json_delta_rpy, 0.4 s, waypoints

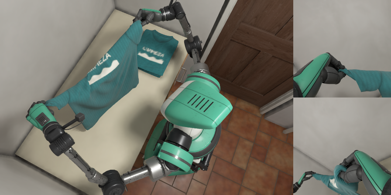R 458 -229 1385, 18 98 -6, 98 -18 -1, 0, tips 14 40 124, 22 52 126, 2 49 126, -12 46 121, -28 87 110. L 615 276 1379, 56 -31 -77, -75 19 -63, 0, tips 16 -47 123, 23 -55 127, 3 -47 125, -13 -47 122, -28 -49 109. Base. Camera 143 349 2187, 14 -33 -93, -90 -43 2

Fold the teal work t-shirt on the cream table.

{"right": {"position": {"x": 5.8, "y": 9.5, "z": -38.9}, "rotation": {"roll": 0.1, "pitch": 0.0, "yaw": 0.0}, "thumb": {"thumb_x": 5.8, "thumb_y": 36.6, "thumb_z": -19.9}, "index": {"index_x": -3.3, "index_y": -22.2, "index_z": -11.1}, "middle": {"middle_x": 3.9, "middle_y": -12.6, "middle_z": -7.6}, "ring": {"ring_x": -0.1, "ring_y": 0.2, "ring_z": 0.1}, "little": {"little_x": 0.3, "little_y": 1.5, "little_z": -0.6}}, "left": {"position": {"x": -4.2, "y": -9.7, "z": 29.8}, "rotation": {"roll": -0.2, "pitch": -0.2, "yaw": 0.2}, "thumb": {"thumb_x": 4.2, "thumb_y": -29.2, "thumb_z": -17.6}, "index": {"index_x": -5.0, "index_y": 28.0, "index_z": -13.5}, "middle": {"middle_x": 2.4, "middle_y": 9.5, "middle_z": -5.4}, "ring": {"ring_x": 0.0, "ring_y": -0.7, "ring_z": -0.1}, "little": {"little_x": 0.0, "little_y": -0.4, "little_z": -0.1}}, "base": {"forward": 0.1, "left": -0.2, "turn_left": 0.1}}
